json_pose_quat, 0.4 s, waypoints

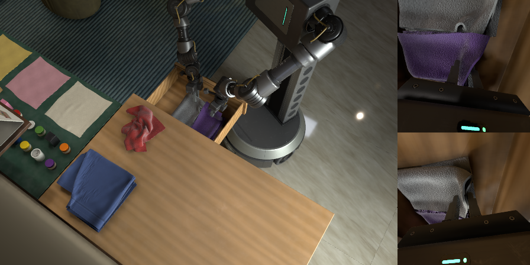R 441 -143 706, 11 25 -96, -85 -47 -22, 20. L 415 -10 705, 26 -9 -96, -93 -29 -22, 20. Base. Camera 1009 827 2482, -23 -39 -89, -83 55 -3
{"right": {"position": [0.441, -0.143, 0.706], "rotation": [0.137, -0.858, 0.495, 0.015], "gripper": 0.020}, "left": {"position": [0.415, -0.010, 0.705], "rotation": [0.043, -0.793, 0.594, -0.130], "gripper": 0.020}, "base": [0.000, 0.000, 0.000]}

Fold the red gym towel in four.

{"right": {"position": [0.441, -0.144, 0.710], "rotation": [0.131, -0.858, 0.496, 0.017]}, "left": {"position": [0.414, -0.010, 0.709], "rotation": [0.037, -0.794, 0.593, -0.129]}}
